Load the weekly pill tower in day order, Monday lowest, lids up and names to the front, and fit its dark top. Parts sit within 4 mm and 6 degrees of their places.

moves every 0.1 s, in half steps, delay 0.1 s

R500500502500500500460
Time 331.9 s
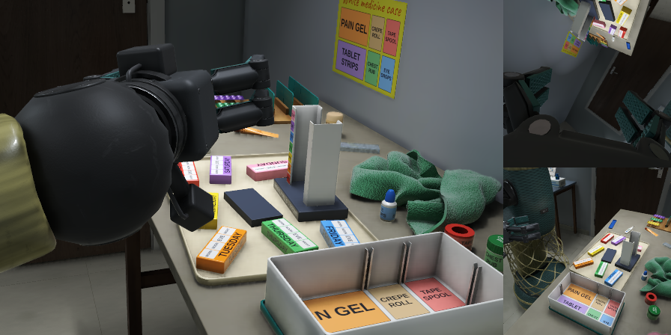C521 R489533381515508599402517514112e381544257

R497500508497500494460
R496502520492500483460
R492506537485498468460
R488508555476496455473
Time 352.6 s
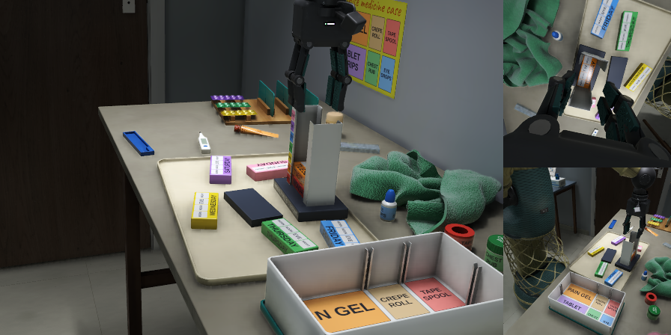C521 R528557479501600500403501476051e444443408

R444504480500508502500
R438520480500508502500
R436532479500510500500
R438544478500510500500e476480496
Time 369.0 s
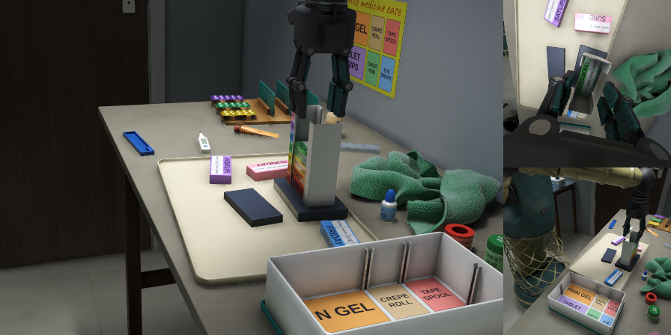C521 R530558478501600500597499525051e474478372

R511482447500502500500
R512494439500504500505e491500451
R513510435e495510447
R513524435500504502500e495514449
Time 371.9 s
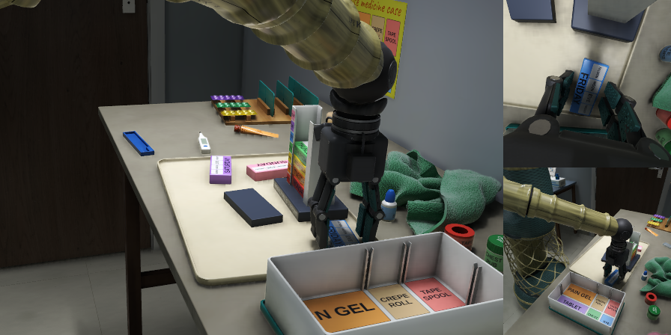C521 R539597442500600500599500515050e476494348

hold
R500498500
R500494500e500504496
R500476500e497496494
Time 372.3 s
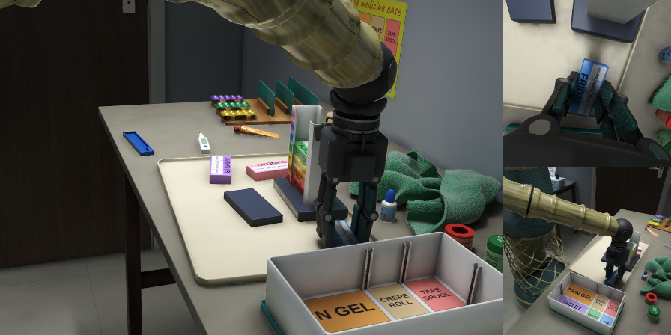C521 R539596442500600500599500515039e477495347

R500456502500498500500e491484493
R500432504500496500500e486472495
R497420506500494500500e484466496
R499412510500494500500e482464498
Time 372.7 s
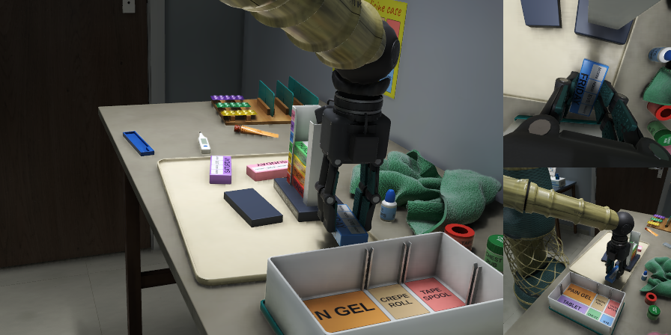C521 R539586442500600500599500517039e474489346

R497410514500494500500e483466504
R496410522500492500500e485464511
R493414527500494500500e488464519
R492422539498494500500e493468529
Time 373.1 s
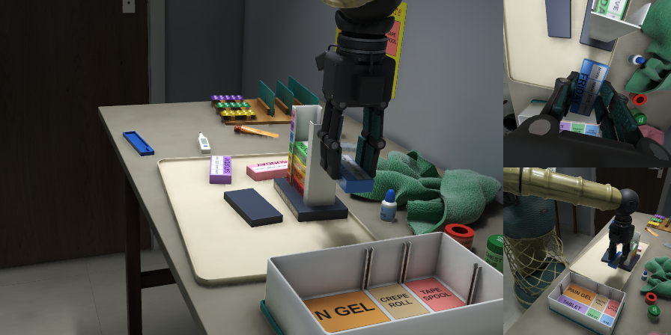C521 R538567446501600500597499522039e471482348

R489436553e498474538
R485456569500498500500
R480474582500498500500
R479490590e511492569
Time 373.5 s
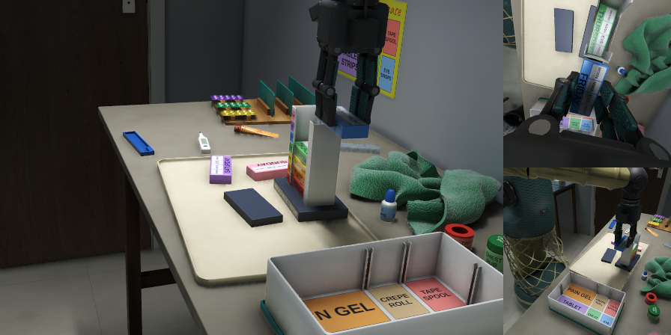C521 R535554458500600500597500525039e471476359

R479498590e513500568
R480506580
R485508565
R490506537
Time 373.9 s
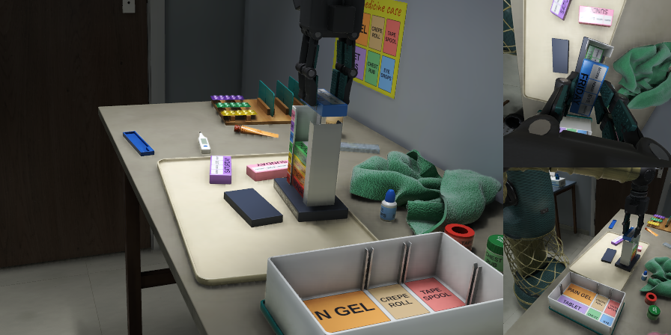C521 R530554476500600499597500525039e473476373

R497502512
hold
hold
R500510500
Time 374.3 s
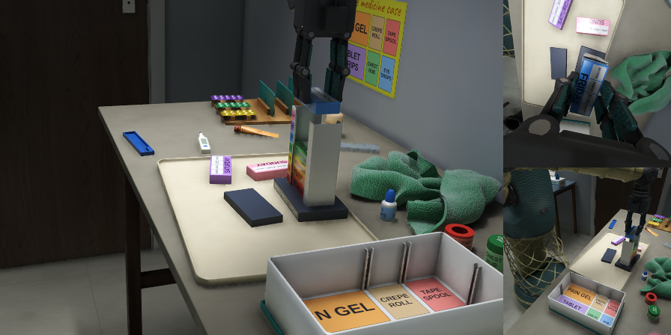C521 R530555479500600500597500525039e473476374

R502518498
R502522498
R500520500
R498522502e508514497
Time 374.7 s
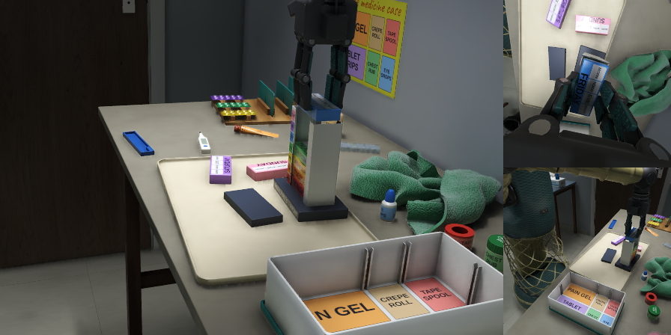C521 R530559479500600500597500525039e474478374

R500528500
R500544500
R500554500500502500500
R500546502
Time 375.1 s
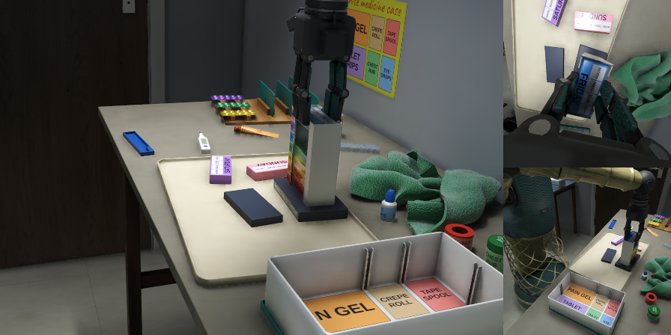C521 R530567479500600500597500525039e476481374

R500532500
R498520500e506514497
R498512500500500500512
hold
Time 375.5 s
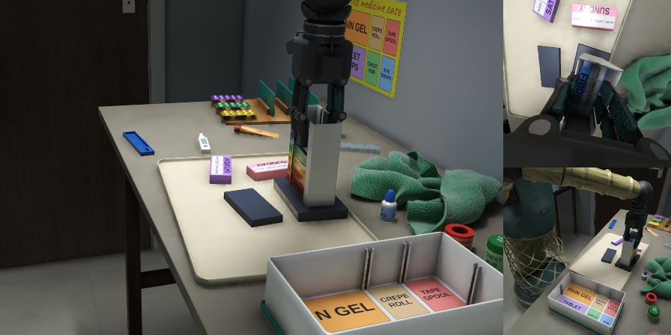C521 R530573479500600500597500524039e478484374

hold
hold
hold
hold
R500490500
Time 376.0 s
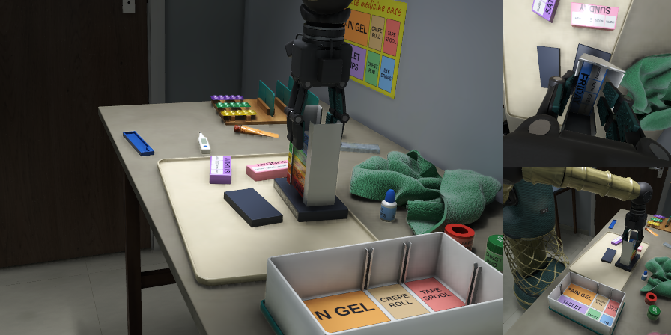C521 R530574479500600500597500524051e478484374

R500478500
R500464500
R500454502
R500446502
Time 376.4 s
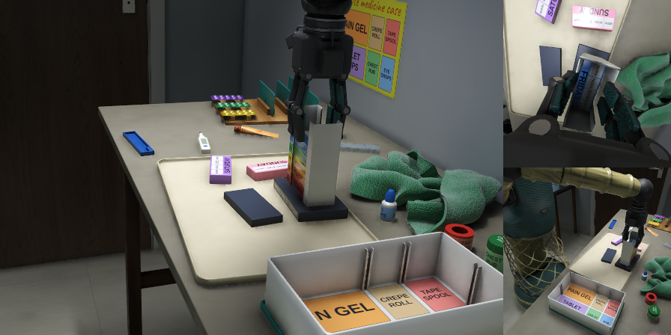C521 R530568479501600500597500524051e476481374

R496442502e488482495
R477452508500502500500
R456468518500504500504
R437484526500506500500
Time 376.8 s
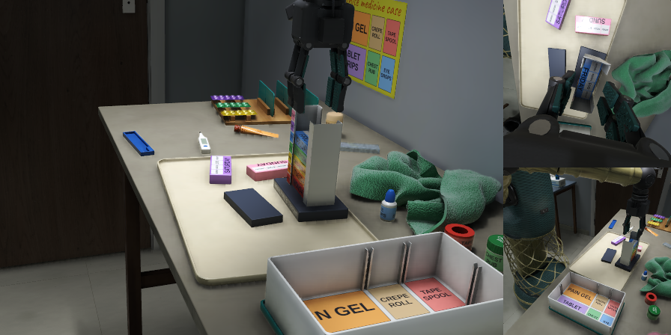C521 R527558480501600500597500523051e473475374

R426498533500506500500
R424516537500508500500e492484515
R426532541500510502500
R433552544500510502500
